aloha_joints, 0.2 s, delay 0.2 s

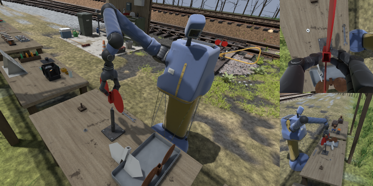R joints 134 32 -124 110 -72 31 -6, 710 -184 370, 0 -1 -100, -98 22 0, 20, tips 0 -21 176, 15 21 178, -15 21 178. Torso joints 624. Base. Camera 1203 503 945, -63 -54 -56, -68 73 6
[2.347, 0.567, -2.157, 1.927, -1.250, 0.547, -0.100, 0.13, 0.000, -0.021, 0.176, 0.015, 0.021, 0.178, -0.015, 0.021, 0.178, 0.624, 0.000, 0.000, 0.000]

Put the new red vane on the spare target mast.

[2.319, 0.489, -2.125, 1.916, -1.199, 0.550, -0.215, 0.03, 0.000, 0.004, 0.165, 0.015, 0.002, 0.170, -0.015, 0.001, 0.170, 0.625, 0.000, 0.000, 0.000]
